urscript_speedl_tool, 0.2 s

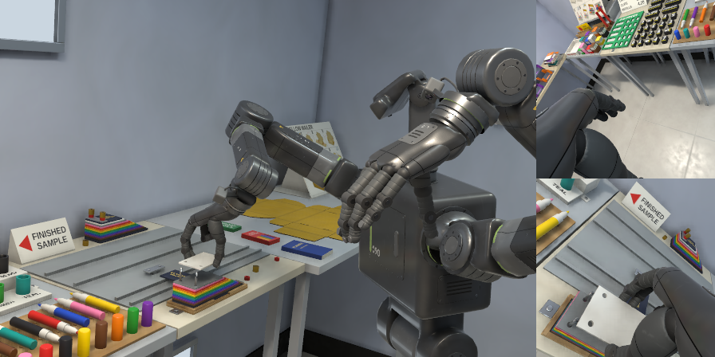R -98 456 1385, 0 100 0, -87 0 50, 53, tips 15 12 124, 24 80 125, 6 80 125, -10 43 56, -22 42 51. L 169 202 792, 0 100 0, 95 0 31, 96, tips 15 12 123, 21 -106 124, 4 -106 125, -13 -107 122, -28 -104 102. Base. Camera 556, 2 19 98, 100 -10 0

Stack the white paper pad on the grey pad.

speedl(in_tool([0.047, -0.001, 0.011, 0.01, 0.10, -0.04]), a=5) # right
rq_move(153) # right
set_thumb([0.000, 0.000, 0.000]) # right
set_index([0.000, 0.000, 0.000]) # right
set_middle([0.000, 0.000, 0.000]) # right
set_ring([0.000, 0.000, 0.000]) # right
set_little([0.000, 0.000, 0.000]) # right
speedl(in_tool([0.000, 0.000, 0.000, 0.00, 0.00, 0.00]), a=5) # left
rq_move(0) # left
set_thumb([0.000, 0.000, 0.000]) # left
set_index([0.000, 0.000, 0.000]) # left
set_middle([0.000, 0.000, 0.000]) # left
set_ring([0.000, 0.000, 0.000]) # left
set_little([0.000, 0.000, 0.000]) # left
set_base([0.000, 0.000, 0.00])
